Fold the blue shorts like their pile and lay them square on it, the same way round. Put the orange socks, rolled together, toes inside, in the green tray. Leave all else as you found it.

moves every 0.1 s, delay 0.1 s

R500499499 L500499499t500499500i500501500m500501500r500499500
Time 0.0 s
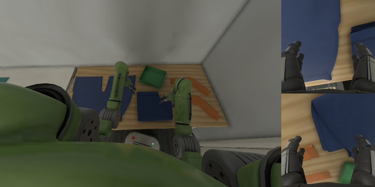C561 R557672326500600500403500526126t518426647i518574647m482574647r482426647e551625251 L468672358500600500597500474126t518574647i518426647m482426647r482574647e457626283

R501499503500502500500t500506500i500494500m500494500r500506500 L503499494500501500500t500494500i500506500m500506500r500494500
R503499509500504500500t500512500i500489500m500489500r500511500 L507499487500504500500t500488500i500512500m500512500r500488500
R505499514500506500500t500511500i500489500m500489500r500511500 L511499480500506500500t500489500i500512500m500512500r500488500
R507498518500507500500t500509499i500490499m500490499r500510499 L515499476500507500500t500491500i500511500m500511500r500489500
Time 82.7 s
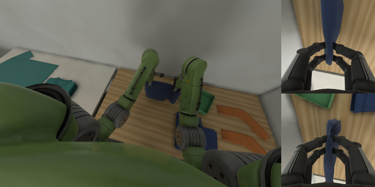C561 R561634340507598521475522406004t518492644i518512645m482512646r482489646e551611260 L512635354505598521474522406003t518512643i518493644m482491644r482511644e470610284

R500477502503500499500 L500477501503499499500
R500479501503499500500 L500478500t500480490
R500480501503499500500 L500480500502500500500
R500481500502500499500e500495506 L500482500503500500500
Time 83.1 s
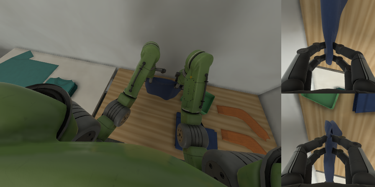C561 R561625341507597525476526407004t518492645i518512645m482512646r482489646e551607261 L513626354506597525475525407003t518512643i518493644m482491644r482511644e471606285

R500483500502500499500e500498508 L500483500502499499500
R500484501e500495505 L500484500502499499500e501495502
R500486500502499500500 L500486500
R499491499 L499491499501500500500
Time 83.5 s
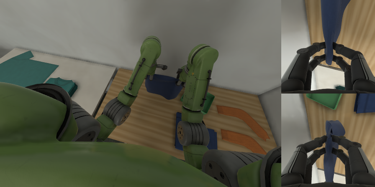C561 R561620342508596528476529407004t518492645i518512645m482512646r482489646e551605263 L513620355507596528476528407003t518512643i518492644m482491644r482511644e472603286

R499496499
hold
hold
hold
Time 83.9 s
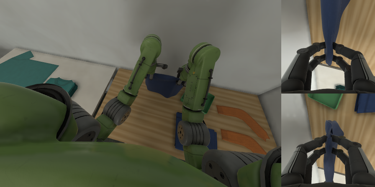C561 R561619342508596528476529407004t518492645i518512645m482512646r482489646e551604263 L513619355507596528476529407003t518512643i518492644m482491644r482511644e472603286

hold
hold
hold
hold
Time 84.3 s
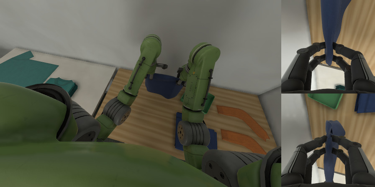C561 R561619342508596528476529407004t518492645i518512645m482512646r482489646e551605263 L513619355507596528476529407003t518512643i518492644m482491644r482511644e472603286

hold
hold
hold
hold
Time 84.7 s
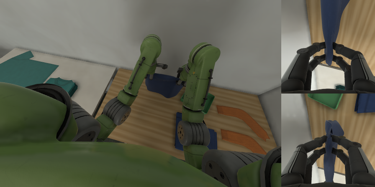C561 R561619342508596528476529407004t518492645i518512645m482512646r482489646e551605263 L513619355507596528476529407003t518512643i518492644m482491644r482511644e472603286

hold
hold
hold
hold
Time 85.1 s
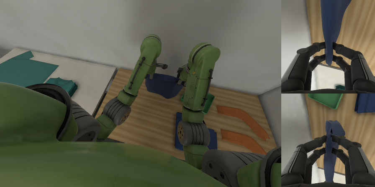C561 R561619342508596528476529407004t518492645i518512645m482512646r482489646e551605263 L513619355507596528476529407003t518512643i518492644m482491644r482511644e472603286

hold
hold
hold
hold
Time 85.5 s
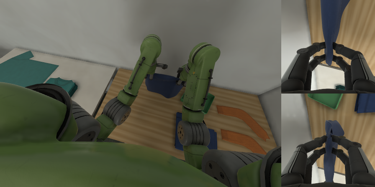C561 R561619342508596528476529407004t518492645i518512645m482512646r482489646e551605263 L513619355507596528476529407003t518512643i518492644m482491644r482511644e472603286

hold
hold
hold
B500499500
B499494500
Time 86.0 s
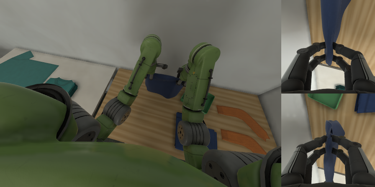C561 R561619342508596528476529407004t518492645i518512645m482512646r482489646e551605263 L513619355507596528476529407003t518512643i518492644m482491644r482511644e472603286

B497485500
B495474500
B493465500
B491456500
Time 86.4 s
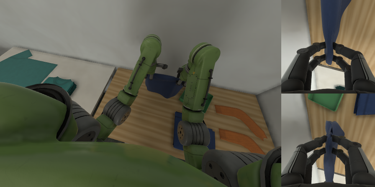C561 R562619342508596528477529407004t518492645i518512645m482512646r482489646e556604261 L514619354507596528476528407003t518512643i518492644m482491644r482511644e476603283

B489450501
B488445501
B488441501
B488438500
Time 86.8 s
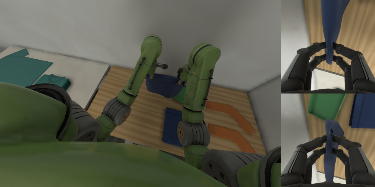C561 R561619342508596528476529407004t518492645i518512645m482512646r482489646e554605261 L513619355507596528476529407003t518512643i518492644m482491644r482511644e475603284

B488438500
B487439500
B488441501
L499499498 B489445501
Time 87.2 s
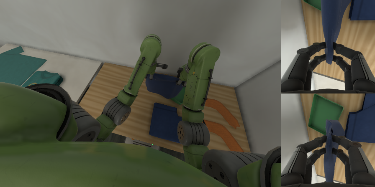C561 R561619342507596528476529407004t518492645i518512645m482512646r482489646e554605261 L513619355506596528476528407003t518512643i518492644m482491644r482511644e474603284

B490451500
B491458500
B493466500
B495475501
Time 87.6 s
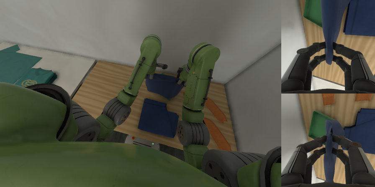C561 R561619343507596528476529407004t518492645i518512645m482512646r482489646e551605263 L512619355506596528476529407003t518512643i518492644m482491644r482511644e472603286

B497485500
hold
hold
B500500500
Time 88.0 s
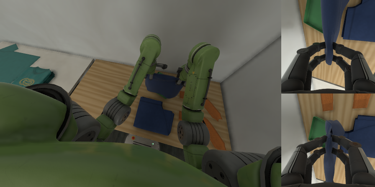C561 R560619343507596528476529407004t518492645i518512645m482512646r482489646e550605264 L512619355506596528476529407003t518512643i518492644m482491644r482511644e470603286

hold
hold
hold
hold
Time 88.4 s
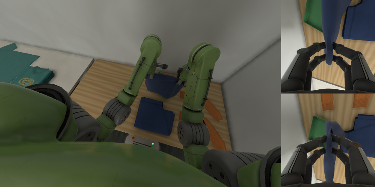C561 R561619342508596528476529407004t518492645i518512645m482512646r482489646e552605263 L513619355507596528476529407003t518512643i518492644m482491644r482511644e472603285

hold
hold
hold
hold
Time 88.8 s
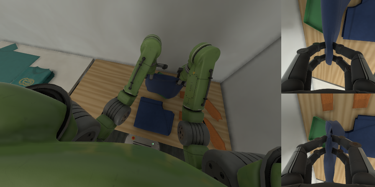C561 R561619342508596528476529407004t518492645i518512645m482512646r482489646e551605263 L513619355507596528476529407003t518512643i518492644m482491644r482511644e472603286

hold
hold
hold
hold
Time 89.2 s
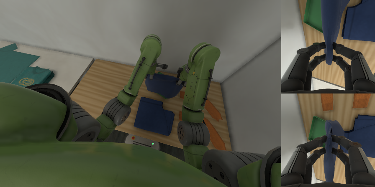C561 R561619342508596528476529407004t518492645i518512645m482512646r482489646e551605263 L513619355507596528476529407003t518512643i518492644m482491644r482511644e472603286

hold
hold
hold
hold
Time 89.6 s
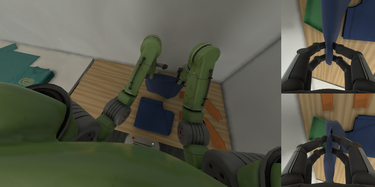C561 R561619342508596528476529407004t518492645i518512645m482512646r482489646e551605263 L513619355507596528476529407003t518512643i518492644m482491644r482511644e472603286

hold
hold
R499503496 L499503496
R498507494 L497507494
R497509492 L497509493i500533479
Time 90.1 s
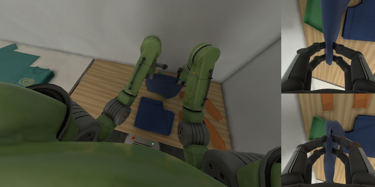C561 R561620342508596528476529407004t518492645i518512645m482512646r482489646e551606262 L513620354506596528476528407003t518512643i518492644m482491644r482511644e471604284

R497510491 L497510492501500499500
R498512492501501500500 L497512492
R498514492 L497514492r500466479
R497515492 L497515492m500534478
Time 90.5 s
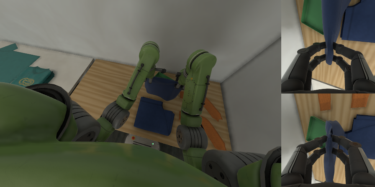C561 R560625339508596529476530408004t518492645i518512645m482512646r482489646e551611258 L512625351507596529476530407003t518512644i518493645m482491644r482511644e469609281

R498517491 L497516492
R498519492e499510487 L497518492
R498520492 L497520492i500533478
R498521492e499506493 L498522492t500479489e492511489
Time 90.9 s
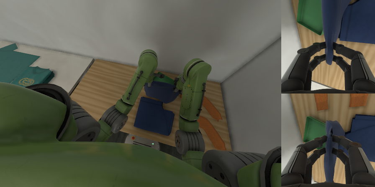C561 R559633336508596528476529408004t518492645i518512645m482512646r482489646e550616253 L511633348507596529476530407003t518512644i518493645m482491644r482511644e467615278

R498521491 L498522492
R497521489 L497521490
R496521488 L496520488
R496519486 L496519485
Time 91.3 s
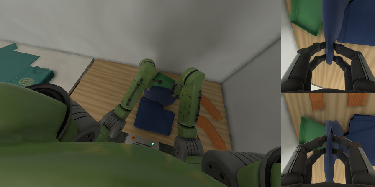C561 R558642332508596529476530408004t518492645i518512645m482512646r482489646e550621246 L510642345507596529476529407003t518512644i518493645m482491644r482511644e463619272

R496518483 L495518483500501500500
R495514481 L495515482
R495511480 L494511480
R494509478499500500500 L494509478499500500500
